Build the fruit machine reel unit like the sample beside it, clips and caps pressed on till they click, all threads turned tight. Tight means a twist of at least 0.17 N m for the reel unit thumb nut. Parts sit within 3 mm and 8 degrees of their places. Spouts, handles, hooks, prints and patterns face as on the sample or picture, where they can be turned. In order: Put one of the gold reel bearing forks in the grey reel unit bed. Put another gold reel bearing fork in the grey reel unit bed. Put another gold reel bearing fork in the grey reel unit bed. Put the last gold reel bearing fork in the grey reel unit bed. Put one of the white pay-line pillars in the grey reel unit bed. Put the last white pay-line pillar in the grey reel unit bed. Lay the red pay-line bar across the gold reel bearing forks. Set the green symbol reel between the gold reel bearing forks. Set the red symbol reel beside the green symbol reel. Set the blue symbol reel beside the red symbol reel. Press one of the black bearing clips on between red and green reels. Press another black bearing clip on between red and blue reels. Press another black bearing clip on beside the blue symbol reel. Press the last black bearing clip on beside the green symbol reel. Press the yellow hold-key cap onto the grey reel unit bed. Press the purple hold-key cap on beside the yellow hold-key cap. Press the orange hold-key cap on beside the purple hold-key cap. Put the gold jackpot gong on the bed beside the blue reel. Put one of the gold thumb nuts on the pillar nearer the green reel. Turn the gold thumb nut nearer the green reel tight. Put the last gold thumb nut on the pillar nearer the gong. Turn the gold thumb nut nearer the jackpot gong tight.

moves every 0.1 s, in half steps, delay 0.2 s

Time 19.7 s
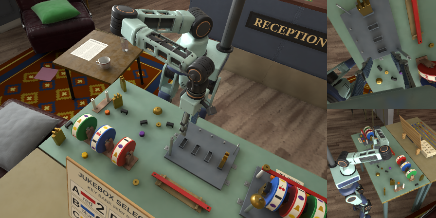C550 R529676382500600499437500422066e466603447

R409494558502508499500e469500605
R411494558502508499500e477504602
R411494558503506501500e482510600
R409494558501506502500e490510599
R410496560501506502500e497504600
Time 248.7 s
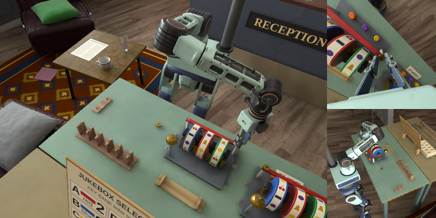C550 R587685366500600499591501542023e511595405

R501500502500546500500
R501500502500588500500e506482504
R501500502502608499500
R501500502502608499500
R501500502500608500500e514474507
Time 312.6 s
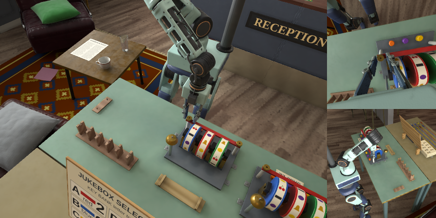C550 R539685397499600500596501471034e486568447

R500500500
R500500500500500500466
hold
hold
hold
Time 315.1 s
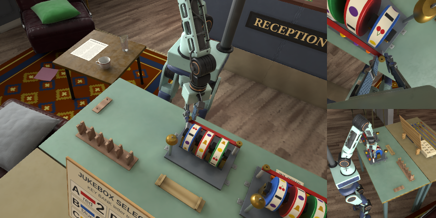C550 R539685396499600500401499486024e517547447

R503500501500606500500
R504500500498610501500
R504500498498610501500e528492499
R504500498498608501500
R501500497497608499500
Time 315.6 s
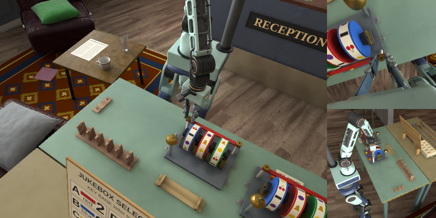C550 R539685397498600500434499575024e527544447

R501500497498610501500
R501500497500606500500
R499500498498608501500
R499500498498600501500
R500500500498562501500
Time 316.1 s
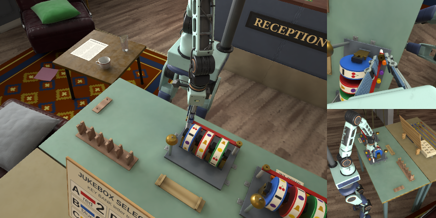C550 R539685397499600500525500597024e534543446

R500500500500526500500
hold
hold
R500500500501522502500
R500500500501540502500e502500499
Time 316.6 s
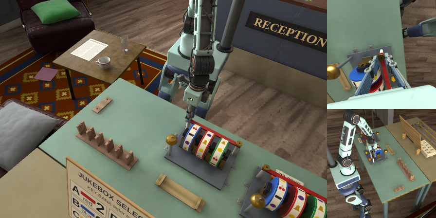C550 R539685397499600500550501586023e536543446

R500500500500530500500
R498500501500512500500
hold
R498500501500502500500
hold
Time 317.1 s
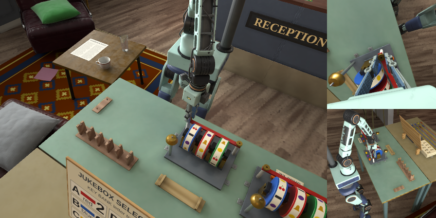C550 R539685397499600500566501575023e537543446

hold
R498500501500532500500
R498500501500566500500
R500500500500580500500
R502500499501576502500
R500500500501546502500
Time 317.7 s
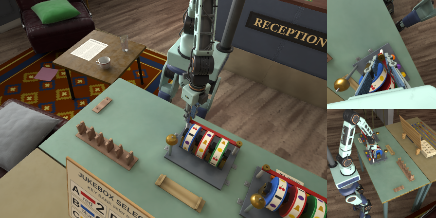C550 R539685397500600500585500552024e539543446

hold
hold
R501500502500502500515
hold
hold
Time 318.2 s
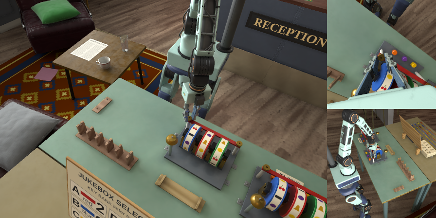C550 R539685397499600500596501528023e540543446

hold
R499498498
R499488498
R499474498
R501454493500496500500
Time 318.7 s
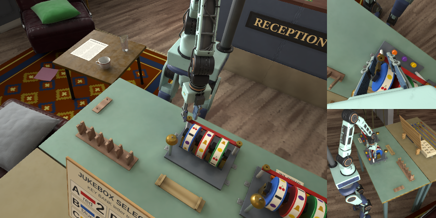C550 R539685397499600500596501527038e541542447

R501440487500488500461
R502448473500478500500
R501464461500470500500
R502476456500464500500
R502480456500462500500
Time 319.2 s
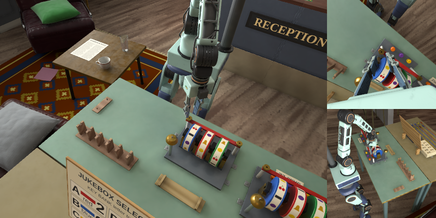C550 R539672393499600500593501538021e541540453

R502484458500464500500
R504486455500466500500
R502486458499466498500
R501490461499466498500
R502504469500474500500
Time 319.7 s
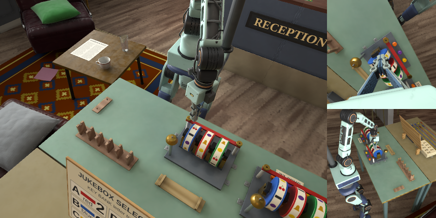C550 R540667381499600500575501566000e540542448

R503516480500484500500
R501520491500492500500
R499516498
R500508500
hold
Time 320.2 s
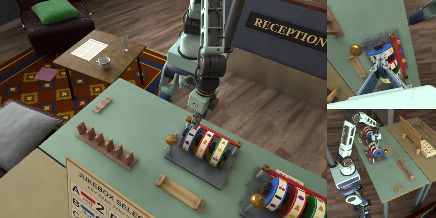C550 R540670375499600500562500579000e538545442

hold
hold
hold
R500506500
R501510497
R501512497497500499500
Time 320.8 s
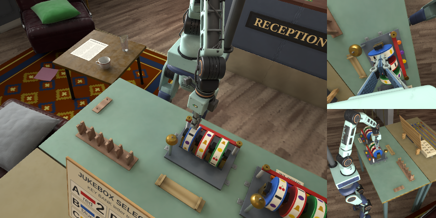C550 R540671375499600500562501578000e538545442

R501512497
R500512500
R501510502
R505506507
R507504512
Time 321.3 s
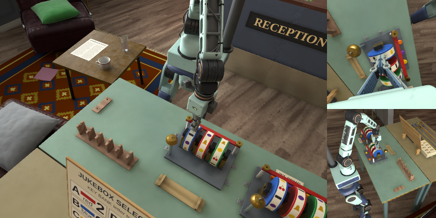C550 R540673375500600499562501578000e538545441

R506504510
hold
R498502494
R493502488
R489504483
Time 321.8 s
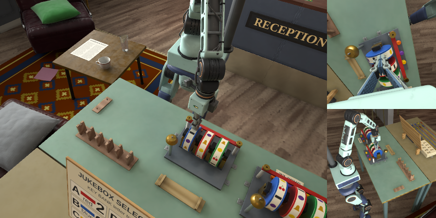C550 R541673376500600499562501578000e538545442

R489504483
R491502484
R493504488
hold
R499502498
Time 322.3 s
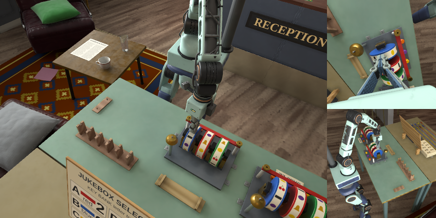C550 R539673372500600499562501578000e537547439

R500498500
R500492500
R500482500
R502478499
R513486495
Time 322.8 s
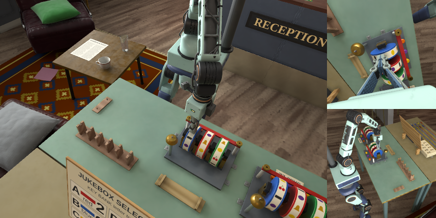C550 R538672372500600499562501578000e537546440

R529496491
R550500484
R565500478
R557500481
R536502488
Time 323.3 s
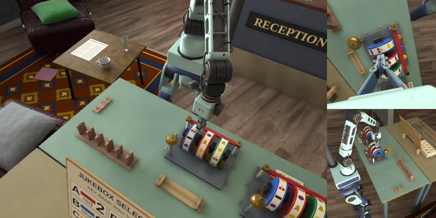C550 R548670368500600499562501578000e541547438

R517500493
hold
hold
hold
hold
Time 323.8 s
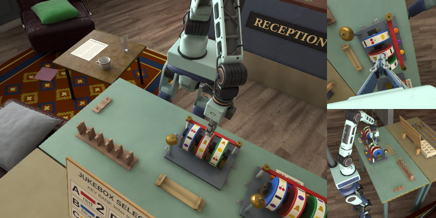C550 R553670366500600499562501578000e543548437

R500504500
R502510499
R502514499502500499500
R500514500
R500512500
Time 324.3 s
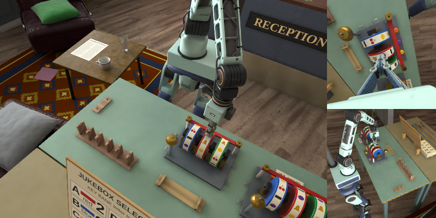C550 R554672366500600499562501578000e543548435

R501508502
R505504507
R506502510
R506502509
hold
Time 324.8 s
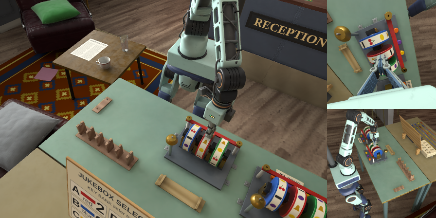C550 R554673367500600499562500578000e543549435

R498502494
R493502488
R489502483
R488502481
R490502485
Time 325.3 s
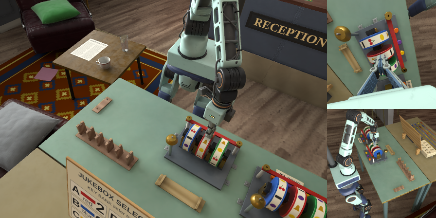C550 R553673366500600499562500578000e543549434

R493502488
R497502493
hold
R500496500
R500490500
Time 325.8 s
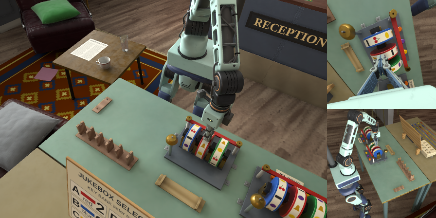C550 R552673363500600500562500578000e542550432

R500482500
R502478499
R513486495
R529496491
R550502484
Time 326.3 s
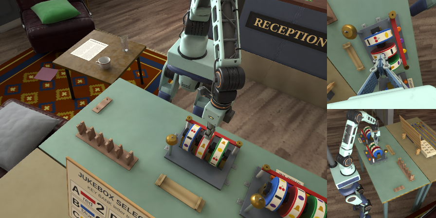C550 R553669363500600499562500578000e543549434

R565500478
R559500480
R538500487
R517500493
hold
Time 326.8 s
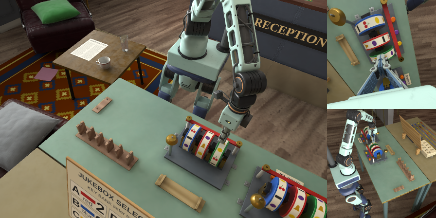C550 R566670358500600500562500578000e548552430

hold
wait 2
R500506500
R500512500e495504493
R500514500e494506491
R500514500e497504493
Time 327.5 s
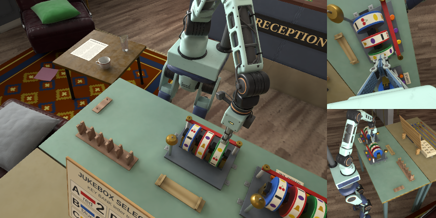C550 R567670358500600499562500578000e548553429

R500512500
R500510500
R503506507
R507502512
hold
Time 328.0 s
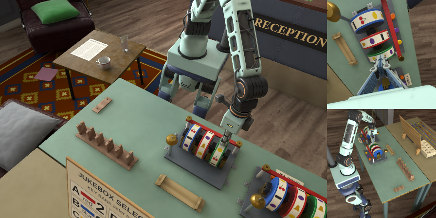C550 R567673358500600499562500578000e548553428

hold
R496502495
R493502488
R489502483
R488502481
